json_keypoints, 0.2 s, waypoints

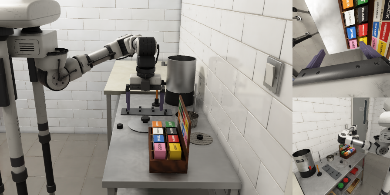R 614 -156 220, 0 1 -100, 100 -1 0, 110. Base. Camera 590 -1136 607, 3 94 -34, 100 -2 2
{"arm": {"points": [614.2, -157.1, 339.7, 549.5, -155.6, 219.6, 679.4, -157.3, 219.8]}, "base": [0.0, 0.0, 0.000]}

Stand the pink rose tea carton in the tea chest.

{"done": true}
